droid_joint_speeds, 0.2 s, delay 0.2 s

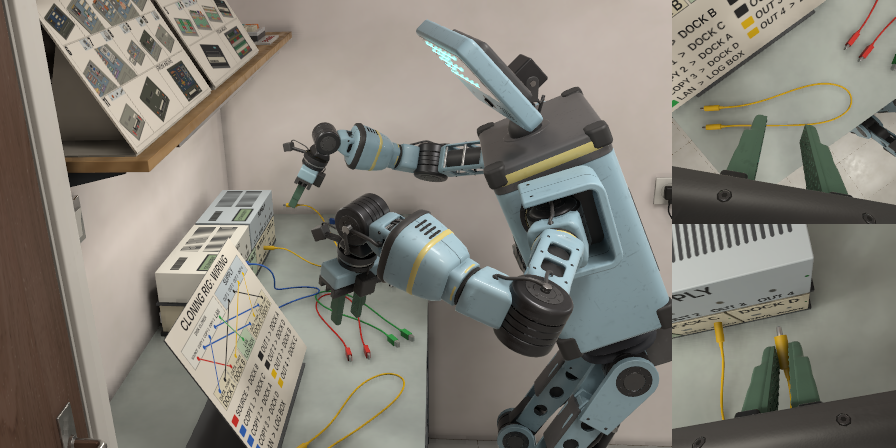R joints 86 43 -43 76 53 -83 19, 677 -392 139, 48 0 -88, -1 -100 0, 11. L joints 95 80 -52 111 100 -94 -16, 439 407 224, 19 -22 -96, -75 -67 0, 33. Torso joints 439. Base. Camera 277 1650 900, 13 -92 -37, -99 -12 -5

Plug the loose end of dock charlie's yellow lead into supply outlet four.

[0.06, -0.10, -0.02, -0.20, -0.03, 0.06, -0.08, 0.93, 0.00, 0.00, 0.00, -0.01, 0.00, 0.00, 0.00, 0.70, 0.000, 0.000, 0.000, 0.00]
